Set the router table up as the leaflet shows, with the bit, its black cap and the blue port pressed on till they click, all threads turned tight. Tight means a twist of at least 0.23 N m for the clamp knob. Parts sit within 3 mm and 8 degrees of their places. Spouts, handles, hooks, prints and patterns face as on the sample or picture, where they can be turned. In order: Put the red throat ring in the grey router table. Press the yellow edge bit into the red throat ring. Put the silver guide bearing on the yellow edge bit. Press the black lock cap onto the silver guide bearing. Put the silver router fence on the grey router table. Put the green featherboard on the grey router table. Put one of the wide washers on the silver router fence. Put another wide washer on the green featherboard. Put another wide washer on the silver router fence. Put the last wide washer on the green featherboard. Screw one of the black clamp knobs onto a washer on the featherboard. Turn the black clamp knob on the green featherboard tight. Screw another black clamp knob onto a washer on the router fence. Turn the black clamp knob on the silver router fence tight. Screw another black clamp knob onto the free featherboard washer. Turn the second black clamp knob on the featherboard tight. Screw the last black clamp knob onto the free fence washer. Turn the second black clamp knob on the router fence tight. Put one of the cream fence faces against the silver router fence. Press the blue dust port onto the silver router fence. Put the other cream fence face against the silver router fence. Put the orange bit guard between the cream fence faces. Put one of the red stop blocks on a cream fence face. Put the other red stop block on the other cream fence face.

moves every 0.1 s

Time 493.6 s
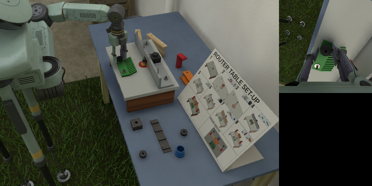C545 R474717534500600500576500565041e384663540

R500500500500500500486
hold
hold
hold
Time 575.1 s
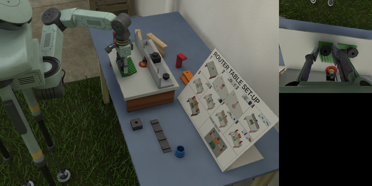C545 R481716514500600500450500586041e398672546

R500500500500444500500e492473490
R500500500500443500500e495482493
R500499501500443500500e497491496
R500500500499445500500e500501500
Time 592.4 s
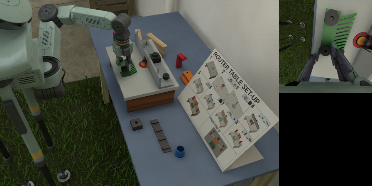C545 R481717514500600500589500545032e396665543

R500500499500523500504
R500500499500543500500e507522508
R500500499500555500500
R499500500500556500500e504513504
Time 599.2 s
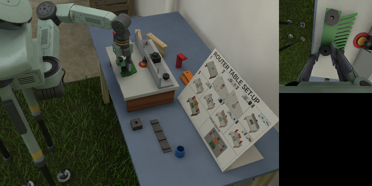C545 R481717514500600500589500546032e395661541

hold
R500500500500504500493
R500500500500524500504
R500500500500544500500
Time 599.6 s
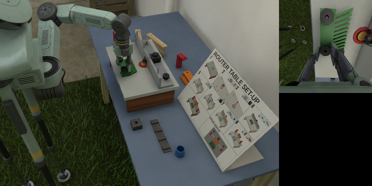C545 R481717514500600500597500525032e395663542

R500500500500555500500e508528511
R499500500500557500500
R499500500500555500500e505515505
R499500500500557500500e503507502
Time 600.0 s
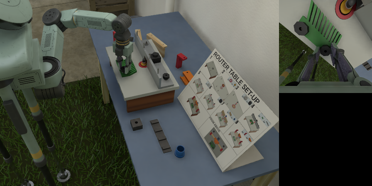C545 R481717514500600500584500446032e398673546

R499500500500556500500e501501500
R499500500500557500500e502502500
R499500500500557500500e500500500
R499500500500556500500e500501500
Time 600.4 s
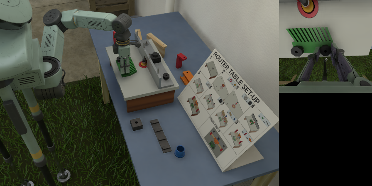C545 R481717514500600500517500401032e398674546

R499500500500556500500e499495498
R499500500500557501500e500499500
R499500500501557500500e499497499
R499500501501556500500e501503501
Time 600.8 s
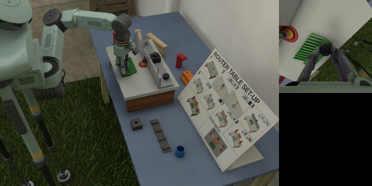C545 R481717514500600500438500421032e398673546

R499500501500556500500e499500500
R499500501500556500500e499498499
R499500501501556500500e499495498
R499500501501557500500e500500500
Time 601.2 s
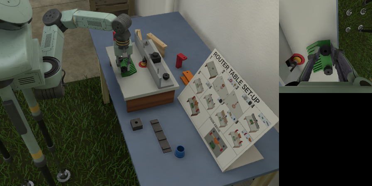C545 R481717514500600500400500493032e398673546

R499500501501556500500e499500500
R499500501500556500500e500502500
R499500501500556500500e499498499
R500500501500557500500e500502501
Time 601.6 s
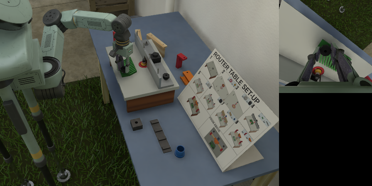C545 R481717514500600500427500568032e398674546

R500500501500556500500e500500500
R500500501500557500500
R500500501500557500500e505515504
R500500501500552500500
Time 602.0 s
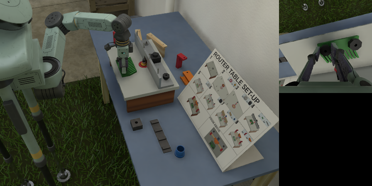C545 R481717514500600500501500600032e399678547

R500500500500538500500
R500500500500523500510
R500500500500510500509
hold
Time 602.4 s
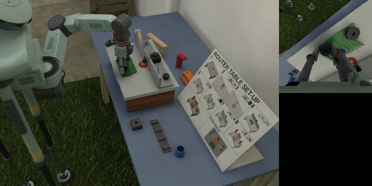C545 R481717514500600500530500595037e401682548

hold
R500500500500497500500
R500500500500479500500
R500500500500459500500
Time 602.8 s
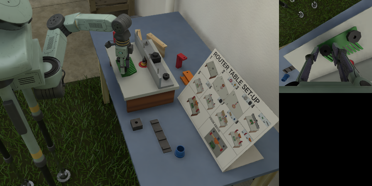C545 R481717514500600500519500598041e401681548

R500500500500450500500
R500500500500448500500e491475493
R500500500500448500500
R499500500500448500500
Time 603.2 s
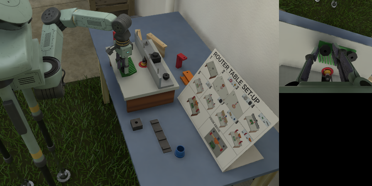C545 R481718514500600500439500579041e397671545

R500500500500449499500
R500500500500448499500
R500499500500447500500e498491496
R500499500500448500500e502504502
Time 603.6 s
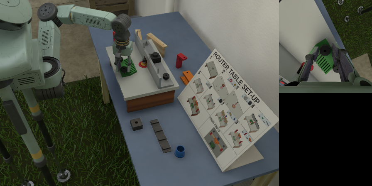C545 R481717514500600501403500524041e395664543

R501500500500448500500e501503502
R500500500500449500500e500500500
R500500500500448500500e499498499
R500500500500448500500e499500500
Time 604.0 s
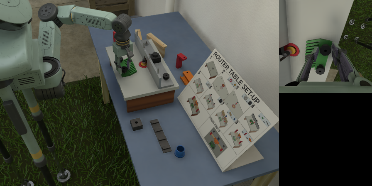C545 R481717514500600500418500442041e396665543

R500500500500449500500e499499500
R500500500500448500500e500504502
R500500500500448500500e499499500
R500500500500448500500e500501501
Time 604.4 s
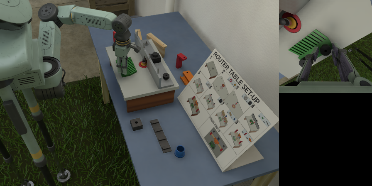C545 R481717514500600500471500404041e396665543

R499500500500448500500e499496498
R500501500500451500500e500502501
R500500500500462500500e500503501
R500500500500478500500
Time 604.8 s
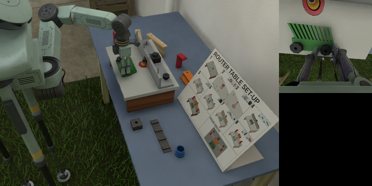C545 R481717514500600500541500409041e396665543

R500500500500491500500
hold
hold
R500500500500500500481
hold
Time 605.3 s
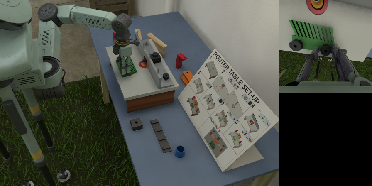C545 R481717514500600500546500411041e395664543

hold
hold
hold
hold
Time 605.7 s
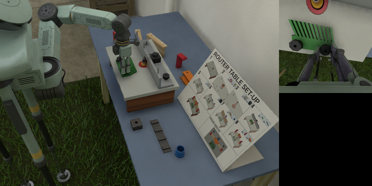C545 R481717514500600499546500411032e395664543

hold
hold
R500500500500504500500
R500500500500523500500
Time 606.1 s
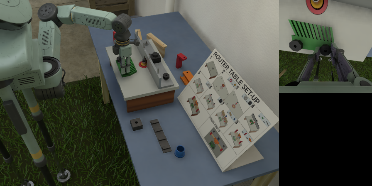C545 R481717514500600499545500411032e396665543

R500500500500543500500
R500500500500553500500
R500500500500555500500
R500500500500556500500e502508503
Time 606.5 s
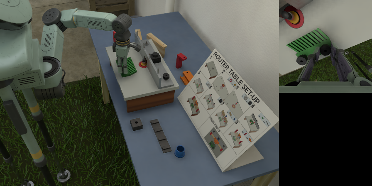C545 R481717514499600500475500403031e398674546

R500500500500555500500e501500500
R500500500500555500500e497498500
R500500500500556500500e500503501
R499500500500556500500e499500500
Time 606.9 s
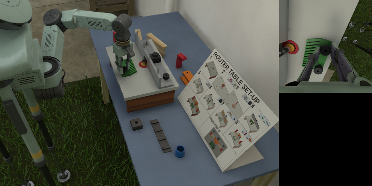C545 R481718514500600500413500451031e399674546

R499500500500555500500e500503501
R499500500500547500500e497496499
R499500500500538500500
R499500500500528500500e500504501
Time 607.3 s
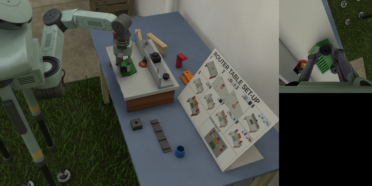C545 R481718514500600500402500518031e399674546

R499500500500522500500
R499500500500520500500e498498499
R499500500500519500500e495491497
R499500500500519500500
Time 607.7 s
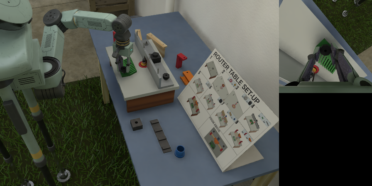C545 R481718514500600500412500547031e398673546

R499500500500518500500
R499500500500518500500e500505502
R499500500500519500500e498497499
R499500500500519500500e496491497
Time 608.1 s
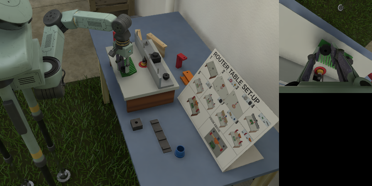C545 R481718514500600501428500569031e398674546

R499500500500518500500
R499500500500514500500
R499500500500510500500
R498500500500508501500
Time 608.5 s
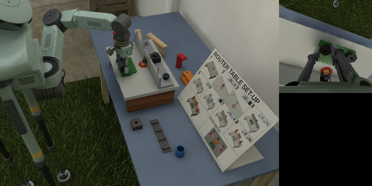C545 R481718514501600500443500582031e398674546

R498500500500508501500
R498500500500507501500
R500500500500498500500
hold
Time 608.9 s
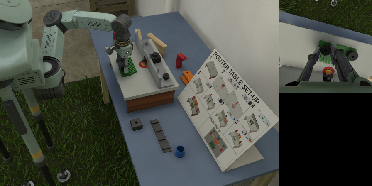C545 R481718514501600500448500585031e398675546

hold
hold
hold
R499500500500498500511
hold
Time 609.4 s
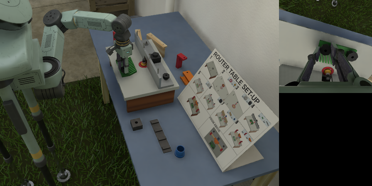C545 R481718514501600500446500584033e398674546

hold
hold
hold
hold
R500498500
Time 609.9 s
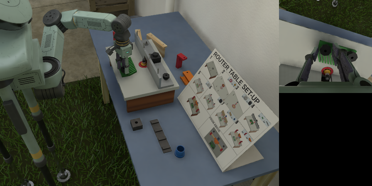C545 R481718514501600500445500584042e398674546

R500493500e500492500
R500486500e500484500
R500482500e500481500
R500486500e500486500
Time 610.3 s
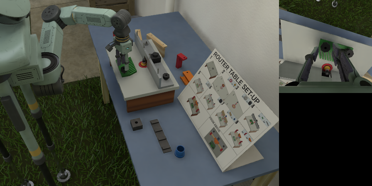C545 R481712514501600500445500583042e398669546

hold
hold
R500500500
hold
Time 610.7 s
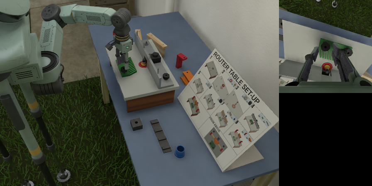C545 R481711514501600500445500584042e398667546

hold
R501495499500499500500
R503491498500496500500
R505490496499492500500
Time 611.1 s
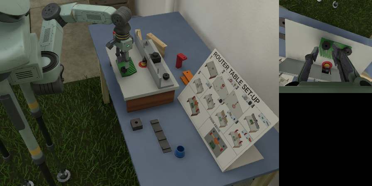C545 R482709513501600500443500582042e399666546

R507490494499489500500
R510491493499485500500
R512492491499483501500
R512493491499482501500
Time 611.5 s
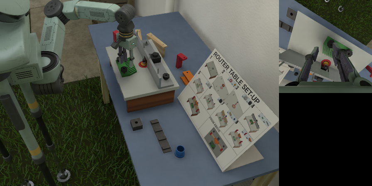C545 R486704510500600499425501566042e403661545

R512494490499481501500
R512494491499481500500
R512493491498481500500
R513493491499481501500
